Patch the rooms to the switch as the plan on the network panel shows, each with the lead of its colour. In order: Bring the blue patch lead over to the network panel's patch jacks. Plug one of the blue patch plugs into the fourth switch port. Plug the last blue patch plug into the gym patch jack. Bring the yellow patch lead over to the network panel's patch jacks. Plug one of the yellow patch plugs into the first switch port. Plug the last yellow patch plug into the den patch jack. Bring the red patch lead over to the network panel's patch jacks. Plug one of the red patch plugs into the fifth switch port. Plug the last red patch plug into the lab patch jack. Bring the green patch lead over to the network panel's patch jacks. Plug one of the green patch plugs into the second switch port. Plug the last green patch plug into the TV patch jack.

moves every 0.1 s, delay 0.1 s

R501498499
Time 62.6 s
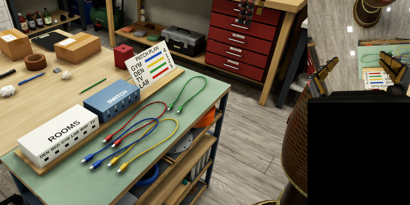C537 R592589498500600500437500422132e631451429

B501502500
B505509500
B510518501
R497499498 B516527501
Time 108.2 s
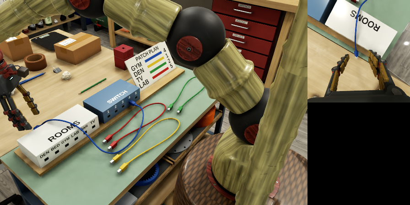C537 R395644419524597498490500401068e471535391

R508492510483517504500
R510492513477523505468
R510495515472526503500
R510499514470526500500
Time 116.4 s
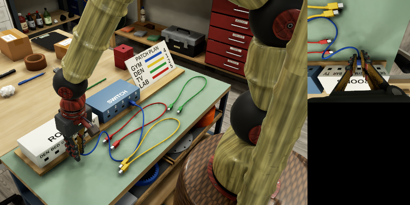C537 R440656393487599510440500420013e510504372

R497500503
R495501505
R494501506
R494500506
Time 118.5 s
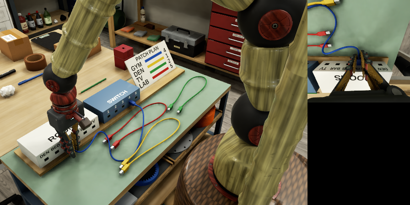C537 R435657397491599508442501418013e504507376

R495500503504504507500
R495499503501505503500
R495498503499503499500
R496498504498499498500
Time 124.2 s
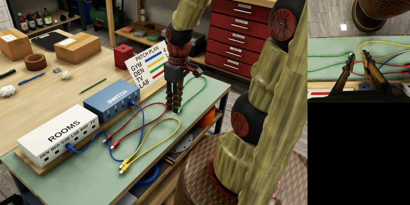C537 R519649445500600500439500421025e545495390

hold
hold
R502504498500500500503
R503510497500500500507
R504519495
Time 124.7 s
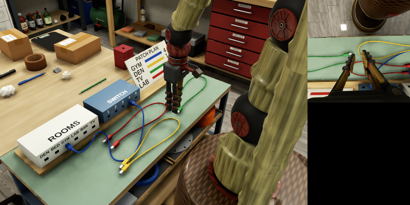C537 R519650444500600500439500421025e545496390

R504525495500500500509
R504524495
R503519497
R502511498
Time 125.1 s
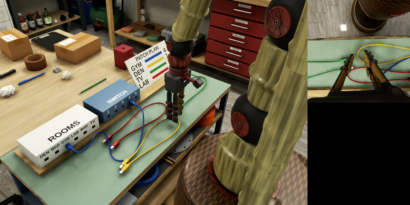C537 R521659443501600499439500421034e542500396

R501506498
hold
hold
R501502499500500500490
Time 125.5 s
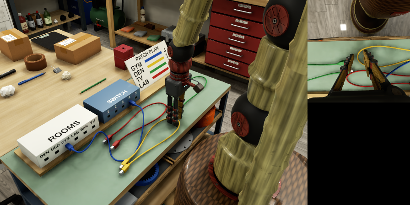C537 R521662442500600500439500421034e542501398

R501502499500500500490
R501502499500500500490
hold
hold
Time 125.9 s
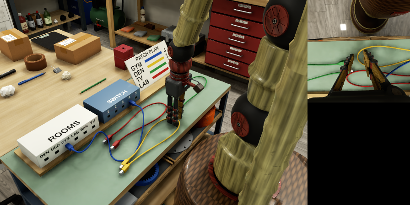C537 R521662442500600500439500421034e542501398

hold
R501501499500500500490
R501501499500500500490
R501501499500500500490
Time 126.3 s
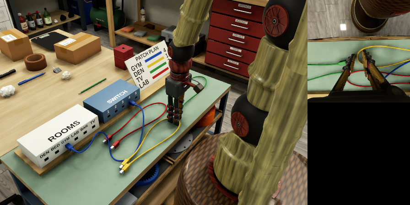C537 R521662442500600500439500421024e542501398

R501501499500500500490
R501501499500500500477
hold
hold
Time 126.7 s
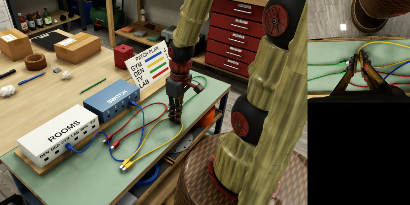C537 R521663442500600500439500421005e542501398

hold
hold
hold
hold
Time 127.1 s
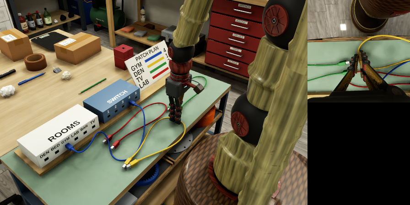C537 R521663442500600500439500421004e542501398

hold
R499492498
R497483496
R495469493
R493459489
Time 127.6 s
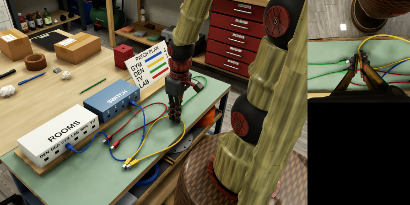C537 R520660442500600500439500421004e542500396

R488450485
R484446480
R481444476
R479443472
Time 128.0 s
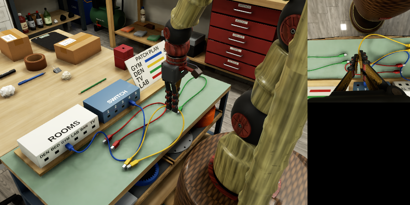C537 R516642436500600501439501421004e548491378

R477444470
R475446468499500500500
R472452465
R469456461
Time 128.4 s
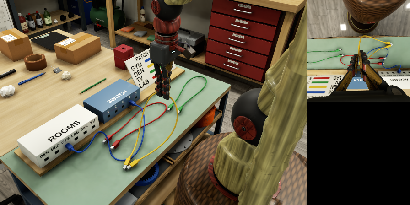C537 R506617422501600502439502421004e562486357

R467459458
R467462457
R466466456
R466470457
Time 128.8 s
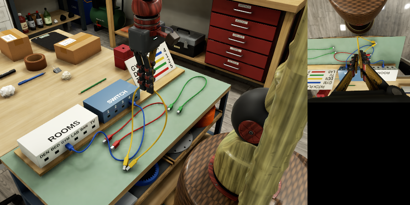C537 R494603407501600502439502421004e569486353

R466475457
R467478458
R471477462
R476473468
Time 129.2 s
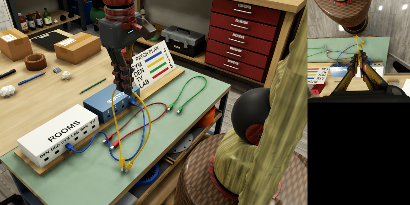C537 R480593390501600501439502421004e570485356

R485465480
R493459490
R496458499499499501500
R495463504500497500500
